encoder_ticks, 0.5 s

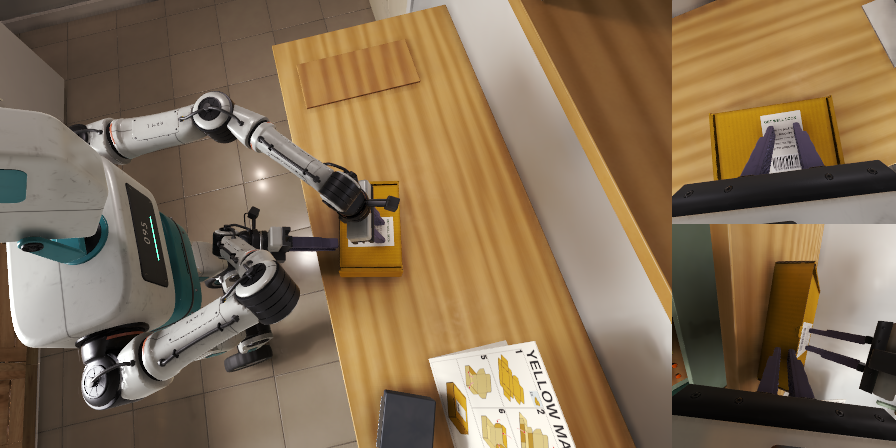R joints 104 -4 -132 120 41 -104 60, 482 -75 919, 90 -24 -37, 36 -10 93, 13. L joints 98 -8 -97 51 90 -74 39, 603 -92 950, 29 -11 -95, -35 -94 0, 34. Torso joints 338. Base. Camera 471 -347 1852, 4 32 -94, 94 -33 -8
3232,1999,552,3417,2512,862,2733,13,3157,1960,943,2626,3068,1204,2495,34,338,0,0,2048

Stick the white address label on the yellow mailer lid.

3232,2001,551,3415,2510,866,2731,13,3167,2022,955,2765,3080,1156,2567,34,338,0,0,2048
